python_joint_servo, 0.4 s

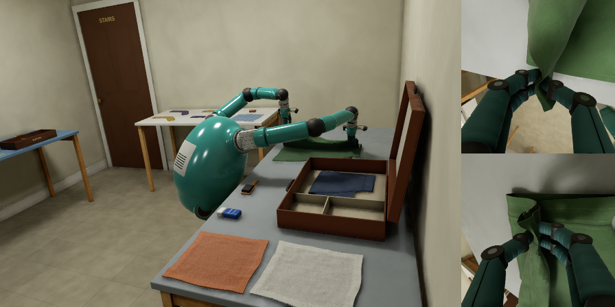R joints 118 73 -80 60 -66 64 -28, 732 -322 872, 40 33 -86, -67 -54 -52, 0, tips 0 -11 146, 12 6 146, -12 6 146. L joints 144 40 -82 92 -83 101 -61, 519 8 951, 27 21 -94, -74 -58 -34, 0, tips 0 10 145, 12 -3 146, -12 -3 146. Torso joints 312. Base. Camera -750 -1693 1506, 42 85 -31, 87 -47 -10
right.servo_j([2.052, 1.273, -1.402, 1.052, -1.152, 1.113, -0.495])
right.gripper.move(0.000)
right.move_thumb(0.000, -0.011, 0.146)
right.move_index(0.012, 0.006, 0.146)
right.move_middle(-0.012, 0.006, 0.146)
left.servo_j([2.519, 0.697, -1.435, 1.608, -1.442, 1.760, -1.058])
left.gripper.move(0.000)
left.move_thumb(0.000, 0.010, 0.145)
left.move_index(0.012, -0.003, 0.146)
left.move_middle(-0.012, -0.003, 0.146)
torso.move(0.312)
base.move(0.000, 0.000, 0.000)

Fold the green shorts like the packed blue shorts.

right.servo_j([2.055, 1.254, -1.401, 1.028, -1.154, 1.114, -0.498])
right.move_thumb(0.000, 0.024, 0.123)
right.move_index(0.012, -0.018, 0.131)
right.move_middle(-0.012, -0.021, 0.131)
left.servo_j([2.516, 0.706, -1.436, 1.606, -1.447, 1.760, -1.071])
left.move_thumb(0.000, -0.021, 0.124)
left.move_index(0.012, 0.021, 0.131)
left.move_middle(-0.012, 0.022, 0.131)
base.move(-0.006, -0.004, 0.000)
